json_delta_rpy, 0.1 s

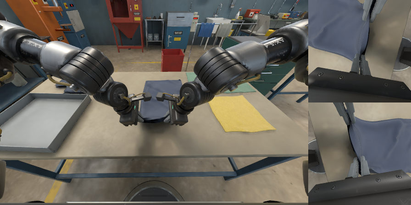R 410 -58 904, 24 32 -92, 97 1 25, 8. L 408 60 904, 24 -31 -92, -97 -1 -24, 4. Base. Head 0 45. Camera 132 0 1285, 71 0 -71, 0 -100 0

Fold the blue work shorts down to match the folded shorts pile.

{"right": {"position": {"x": -3.8, "y": -0.1, "z": 3.6}, "grip": 0.05}, "left": {"position": {"x": -4.0, "y": -0.2, "z": 3.4}, "rotation": {"roll": 0.1, "pitch": -0.3, "yaw": 0.0}, "grip": 0.05}}
